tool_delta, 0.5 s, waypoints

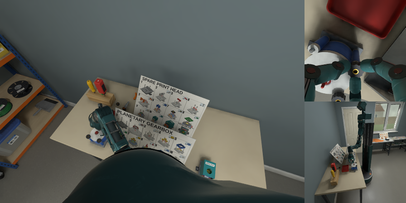R -283 767 326, 0 100 0, 92 0 -39, 19, tips 0 -17 152, 15 9 152, -16 9 151. Base. Camera 861, 0 82 57, 100 0 0

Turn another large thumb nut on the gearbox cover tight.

R499501498500500529484t500526485i470481476m530482476 B500500500
